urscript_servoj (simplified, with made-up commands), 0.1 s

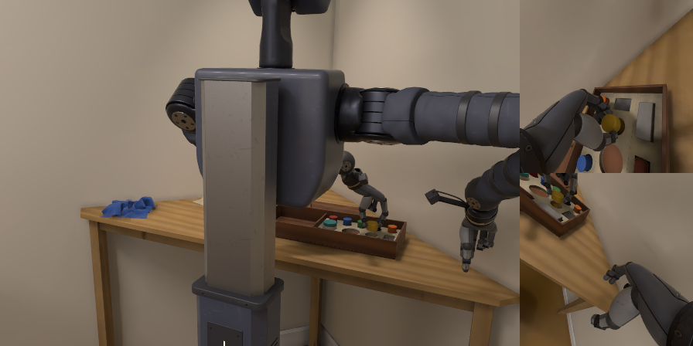R joints 75 113 -120 135 21 -29 60, 291 -408 92, 0 0 -100, 100 0 0, 71, tips 15 4 124, 24 90 125, 6 90 125, -10 41 66, -21 39 60. L joints 40 1 -57 82 28 -67 9, 517 -132 66, 1 0 -100, -65 76 0, 28, tips 16 -23 124, 24 -67 126, 7 -66 125, -10 -43 56, -22 -42 51. Torso joints 748. Base. Camera -849 -402 550, 87 42 -24, 44 -90 1
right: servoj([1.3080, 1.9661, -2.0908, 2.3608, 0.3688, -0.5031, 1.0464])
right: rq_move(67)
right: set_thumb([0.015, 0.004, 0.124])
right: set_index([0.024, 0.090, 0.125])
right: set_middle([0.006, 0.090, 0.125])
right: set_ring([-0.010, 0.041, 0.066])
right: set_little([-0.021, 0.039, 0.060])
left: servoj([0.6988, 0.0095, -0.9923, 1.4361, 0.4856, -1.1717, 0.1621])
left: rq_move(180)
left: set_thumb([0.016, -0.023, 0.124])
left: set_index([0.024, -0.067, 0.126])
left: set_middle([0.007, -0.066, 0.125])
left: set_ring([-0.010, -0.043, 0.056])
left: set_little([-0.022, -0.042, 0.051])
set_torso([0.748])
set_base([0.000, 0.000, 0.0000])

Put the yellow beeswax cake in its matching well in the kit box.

right: rq_move(68)
right: set_thumb([0.015, 0.003, 0.124])
left: servoj([0.6930, 0.0089, -0.9945, 1.4260, 0.4824, -1.1591, 0.1587])
left: rq_move(219)
left: set_thumb([0.018, -0.039, 0.120])
left: set_index([0.022, -0.058, 0.124])
left: set_middle([0.007, -0.061, 0.123])
left: set_ring([-0.010, -0.042, 0.056])
left: set_little([-0.021, -0.041, 0.052])
set_base([0.000, 0.000, -0.0003])
